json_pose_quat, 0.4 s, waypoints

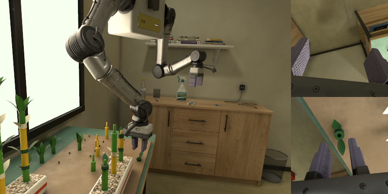R 268 -283 74, 0 0 -100, -97 -25 0, 31. L 274 264 309, 0 0 -100, 0 -100 0, 94. Base. Camera 758 -923 441, -58 79 -18, 80 60 4
{"right": {"position": [0.268, -0.283, 0.074], "rotation": [0.001, -0.791, 0.612, -0.001], "gripper": 0.031}, "left": {"position": [0.274, 0.264, 0.309], "rotation": [0.000, -1.000, 0.000, 0.000], "gripper": 0.094}, "base": [0.000, 0.000, 0.000]}

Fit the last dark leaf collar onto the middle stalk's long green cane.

{"right": {"position": [0.268, -0.285, 0.046], "rotation": [0.000, -0.792, 0.611, 0.001]}, "left": {"position": [0.273, 0.264, 0.309]}}
